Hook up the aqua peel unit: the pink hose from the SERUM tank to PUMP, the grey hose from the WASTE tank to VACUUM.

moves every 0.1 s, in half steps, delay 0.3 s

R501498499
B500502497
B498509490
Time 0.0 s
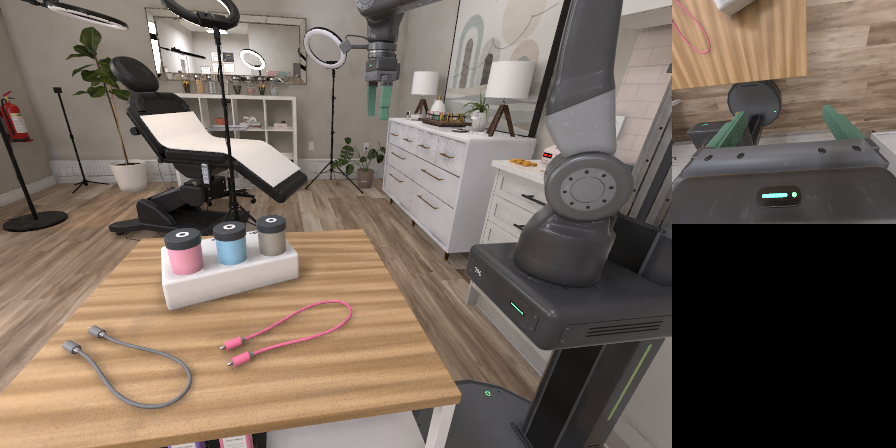C524 R525517456500600500485500599110e591431397

B496518479
B495527469
R503498494 B495536459
B494543450
B493549443
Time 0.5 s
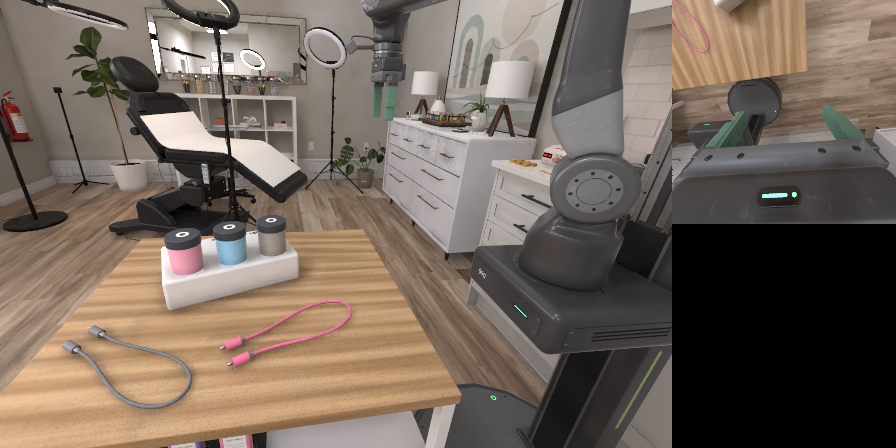C524 R529517456500600500488500599110e593431394

B492555436
B492560430
B492563426
B492566424
B491567423
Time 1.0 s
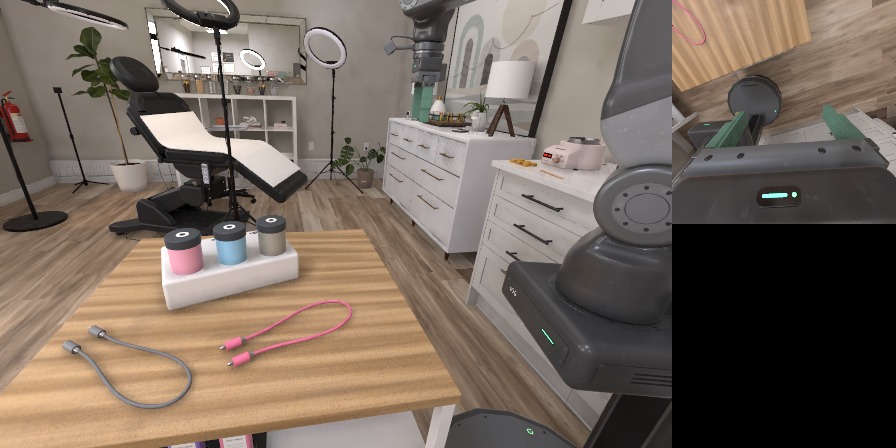C524 R554517448500600500511500599110e601431377

B491567423
B492566424
B492563426
B492559431
B493554437
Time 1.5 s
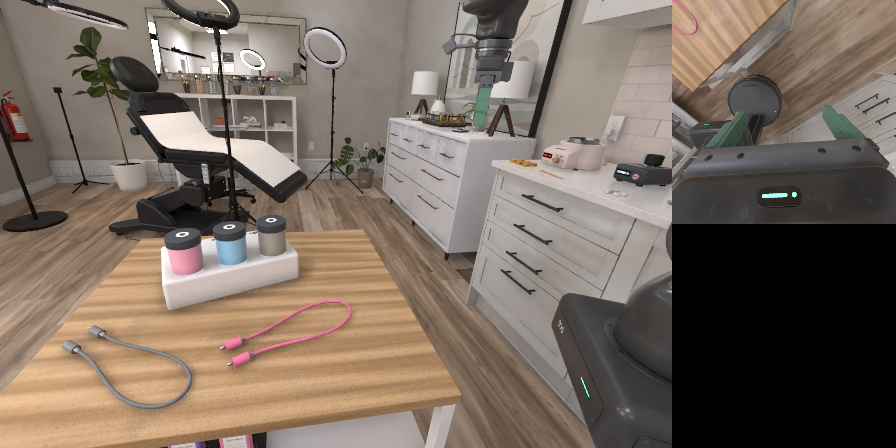C524 R582517430500600500539500592110e607431349

B493548444
B494541452
B495534460
B496526470
B497517480
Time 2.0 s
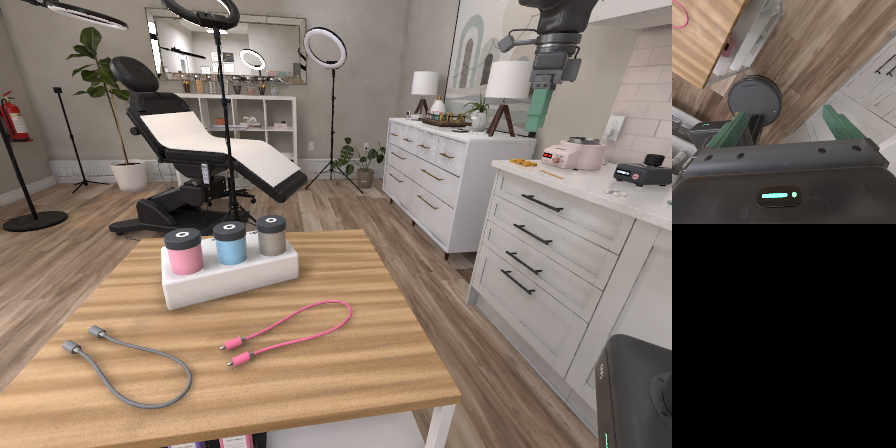C524 R601517410500600500560500580110e605431324

B498508491
hold
hold
hold
hold
